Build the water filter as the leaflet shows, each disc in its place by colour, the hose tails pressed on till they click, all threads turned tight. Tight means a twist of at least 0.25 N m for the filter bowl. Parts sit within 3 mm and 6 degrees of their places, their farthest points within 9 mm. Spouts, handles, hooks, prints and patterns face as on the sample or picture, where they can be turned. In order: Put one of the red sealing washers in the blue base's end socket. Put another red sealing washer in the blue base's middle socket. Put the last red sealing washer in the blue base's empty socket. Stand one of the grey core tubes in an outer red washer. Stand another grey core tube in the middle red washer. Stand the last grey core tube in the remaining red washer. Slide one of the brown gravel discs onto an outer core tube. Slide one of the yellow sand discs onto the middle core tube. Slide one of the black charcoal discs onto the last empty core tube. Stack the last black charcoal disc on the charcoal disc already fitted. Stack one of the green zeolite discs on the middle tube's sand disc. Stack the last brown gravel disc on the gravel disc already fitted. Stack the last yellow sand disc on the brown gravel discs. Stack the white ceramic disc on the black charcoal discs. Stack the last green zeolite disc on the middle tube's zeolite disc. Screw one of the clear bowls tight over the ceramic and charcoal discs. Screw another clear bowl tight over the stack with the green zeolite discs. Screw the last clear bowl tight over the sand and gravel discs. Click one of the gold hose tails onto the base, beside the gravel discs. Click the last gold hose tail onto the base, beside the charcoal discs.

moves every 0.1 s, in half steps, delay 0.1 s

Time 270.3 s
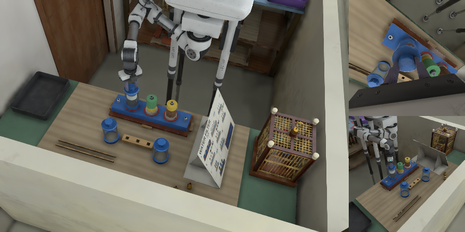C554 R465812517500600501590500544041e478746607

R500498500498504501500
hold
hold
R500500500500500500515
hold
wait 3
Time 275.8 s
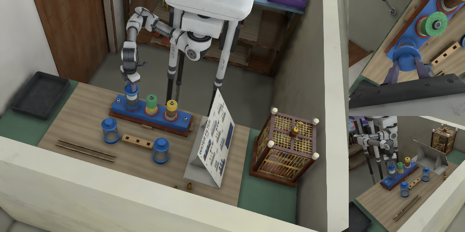C554 R465812517500600500554500416041e473763608

R498500501499612498500
R500500500499612498500
R501500502499614498500
R501500502499612498500
R500500500500612500500
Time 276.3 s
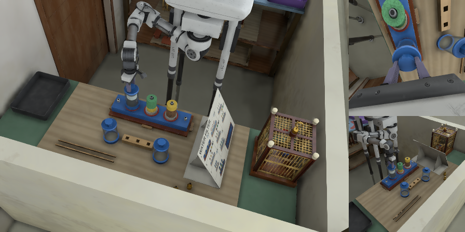C554 R465812518500600500457500410041e475755609

R500500500500612500500
R500500500500612500500e506480498
R500500500500612500500e500496497
R502500499500612500500
R502500499500612500500e499502498
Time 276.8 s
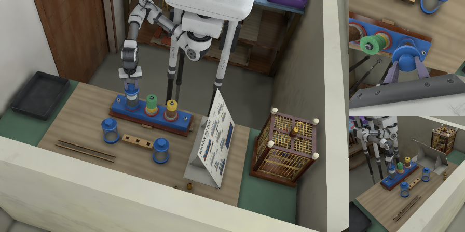C554 R465812518500600500400500498041e477748608

R502500499499612498500
R502500499499612498500e497508500
R502500499499612498500e497510502
R499500498499612498500
R499500498499612498500e498504497
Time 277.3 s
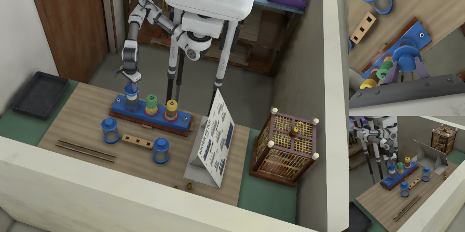C554 R465812518499600500445499583041e477748608

R499500498499612498500e498504497
R499500498499612498500e502496499
R499500498499612498500e500502500
R499500498499612498500e500500500
R499500498500612500500e496510501
